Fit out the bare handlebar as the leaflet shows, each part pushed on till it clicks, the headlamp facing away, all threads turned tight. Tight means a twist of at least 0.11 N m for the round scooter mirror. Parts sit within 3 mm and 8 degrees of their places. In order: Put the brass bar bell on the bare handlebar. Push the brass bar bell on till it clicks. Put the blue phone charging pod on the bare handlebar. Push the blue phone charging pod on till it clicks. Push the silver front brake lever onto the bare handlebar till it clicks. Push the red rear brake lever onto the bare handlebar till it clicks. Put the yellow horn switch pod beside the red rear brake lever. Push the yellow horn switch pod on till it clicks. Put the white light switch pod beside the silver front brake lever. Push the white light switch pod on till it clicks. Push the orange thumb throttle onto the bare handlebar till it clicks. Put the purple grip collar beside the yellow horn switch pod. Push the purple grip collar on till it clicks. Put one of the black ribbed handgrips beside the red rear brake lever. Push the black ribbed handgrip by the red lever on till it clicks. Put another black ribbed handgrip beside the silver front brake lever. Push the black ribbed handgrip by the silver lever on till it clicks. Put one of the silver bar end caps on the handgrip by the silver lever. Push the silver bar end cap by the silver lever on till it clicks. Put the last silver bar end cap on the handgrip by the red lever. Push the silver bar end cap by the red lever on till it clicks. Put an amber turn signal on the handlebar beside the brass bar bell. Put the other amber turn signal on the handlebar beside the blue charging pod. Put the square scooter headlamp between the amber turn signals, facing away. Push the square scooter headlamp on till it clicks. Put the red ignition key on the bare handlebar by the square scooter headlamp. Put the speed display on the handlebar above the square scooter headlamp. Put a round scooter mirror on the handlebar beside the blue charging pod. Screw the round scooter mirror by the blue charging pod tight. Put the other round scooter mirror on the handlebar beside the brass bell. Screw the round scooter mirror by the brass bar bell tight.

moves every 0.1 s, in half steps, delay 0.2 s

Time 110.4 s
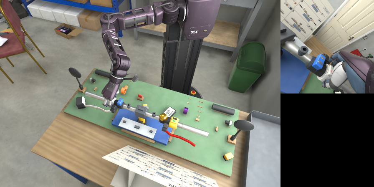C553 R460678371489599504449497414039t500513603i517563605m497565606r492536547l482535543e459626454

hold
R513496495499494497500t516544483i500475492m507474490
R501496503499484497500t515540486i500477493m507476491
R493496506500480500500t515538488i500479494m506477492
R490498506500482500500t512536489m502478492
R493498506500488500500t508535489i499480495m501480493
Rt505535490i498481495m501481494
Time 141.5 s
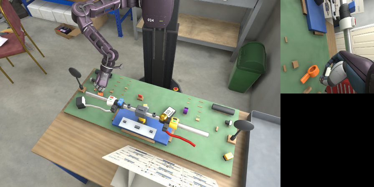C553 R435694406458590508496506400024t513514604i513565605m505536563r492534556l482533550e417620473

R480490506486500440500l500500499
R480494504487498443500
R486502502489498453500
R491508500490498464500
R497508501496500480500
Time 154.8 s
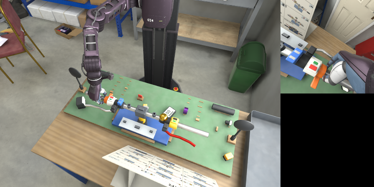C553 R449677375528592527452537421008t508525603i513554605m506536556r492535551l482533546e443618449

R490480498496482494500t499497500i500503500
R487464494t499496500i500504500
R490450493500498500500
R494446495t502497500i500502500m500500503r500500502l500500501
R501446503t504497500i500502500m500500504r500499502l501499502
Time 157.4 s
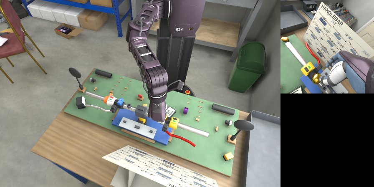C553 R528657335520592535487538408017t513518604i513560605m505536562r492534555l482533550e505611404

B510519519
hold
hold
hold
hold
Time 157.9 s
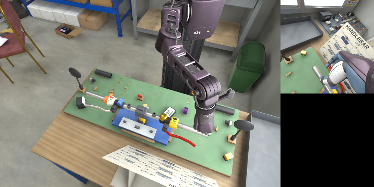C553 R555657327516592537494538408017t513518604i513560605m505536562r492534555l482533550e521611396

hold
hold
hold
hold
hold
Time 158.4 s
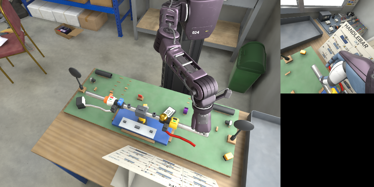C553 R553657328517592537494538408017t513518604i513560605m505536562r492534555l482533550e521611396

hold
R504512520496502503500t500497500i500503500
R503528541493504506500t500491500i500509500
R498546570489508510500
R500558589484512515500
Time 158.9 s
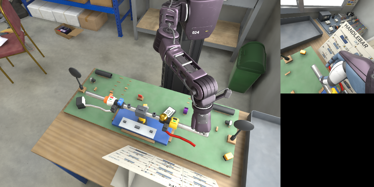C553 R553659329516592535493536407020t513517604i513562605m505536562r492534555l482533550e515610398

R505568602480514519500
R508574610478518523500e464484520
R507578612478520527500
R505576611480522528500
R507572603482520525500e539498483
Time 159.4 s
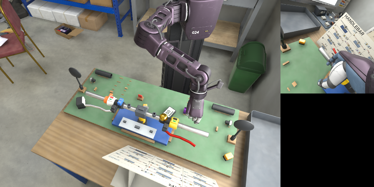C553 R552673349507598520479521404031t513510604i513569605m505536563r492534555l482533550e502607403

R506568591486516520500e559496477
R504558566490512515500e561496478
R501546540496508509500e550502484
R500528520e533496491
R500510509501502503500e520492496
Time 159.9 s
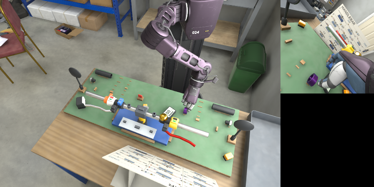C553 R552691372489599506463501407031t513509604i513569605m505536563r492534555l482533550e511607400

Re512492499
hold
R502500501
R502500501
hold
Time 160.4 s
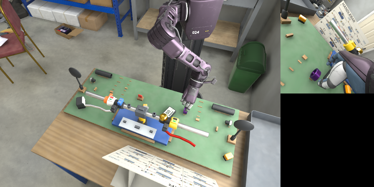C553 R552694374487599505461500408031t513509604i513569605m505536563r492534555l482533550e516605399

hold
R504524500
R505550498
R504562500
R501554503498498499500
R500532504
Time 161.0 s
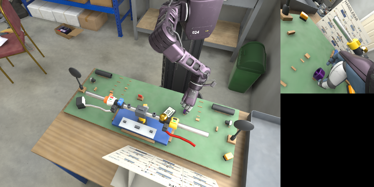C553 R552701374487599506461500408031t513509604i513569605m505536563r492534555l482533550e518609397

hold
R502500501
hold
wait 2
R501500503t500506500i500495500
R501502503e507496499
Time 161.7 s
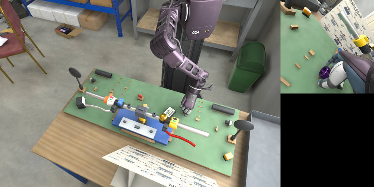C553 R552707374487599505462500407031t513509604i513569605m505536563r492534555l482533550e519616396

Ri500495500e507496499
Rt500504500i500495500
Rt500504500i500495500
Rt500504500i500495500
Ri500497500
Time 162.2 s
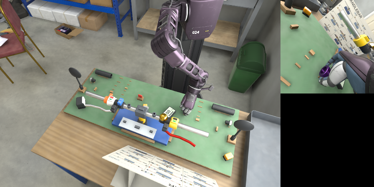C553 R552707374487599505462500407021t513516605i513562605m505536562r492534555l482533550e519615396

R501496503t501511498i501489498m500500498r500500498l500500498
R503482499t501518495i502482495m500500497l501500498
R505466494t502520494i503480494r500500497
R517454479t502522494i503478494m500500497l501500498
R527450462r500500498
R542448440m500500497r500500498l500500498
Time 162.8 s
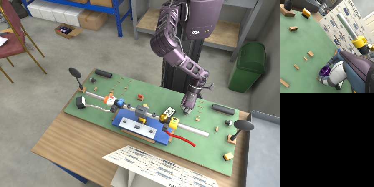C553 R553703373487599505462500407018t513518604i513561605m505536560r492534553l483533548e519611397

R554444424500502500500r500500498l500500498e543476498
R561444418m501500497r500500498e555480497
R562442416
R555442416m500500498r499500498l500501498
R545448415
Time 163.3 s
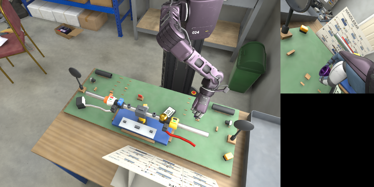C553 R563691358487599506461500408018t513518604i513560605m505536556r492534550l482533546e526607397

R531458415m500501498r500501498
R516468415
R501480419
R487488430497500501500
R478494454m500501500r499501499l500501499
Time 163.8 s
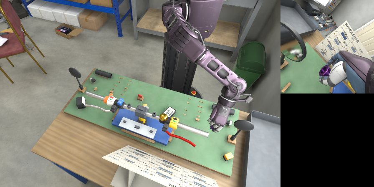C553 R573679334487599506461501408019t513518604i513560605m506537553r492534548l482534544e540612395

R474496475
R482498491
hold
hold
hold
